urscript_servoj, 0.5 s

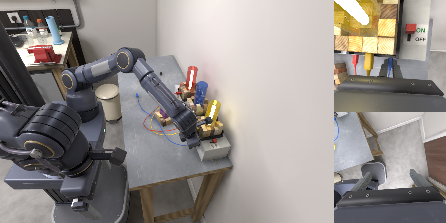R joints -9 -16 -17 103 -23 81 -8, 313 -371 293, 14 0 -99, 0 -100 0, 110. L joints -28 70 7 56 -50 65 65, 615 -55 51, 31 22 -93, 20 -97 -16, 12. Torso joints 509. Base. Camera 452 -573 754, 5 72 -70, 100 -3 4
servoj([-0.1527, -0.2712, -0.2993, 1.8008, -0.4036, 1.4108, -0.1411]) # right
rq_move(0) # right
servoj([-0.4958, 1.2228, 0.1291, 0.9823, -0.8807, 1.1398, 1.1330]) # left
rq_move(228) # left
set_torso([0.509])
set_base([0.000, 0.000, 0.0000])

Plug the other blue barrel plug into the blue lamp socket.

servoj([-0.5079, 1.2075, 0.1330, 0.9821, -0.8699, 1.1633, 1.1293]) # left
rq_move(191) # left
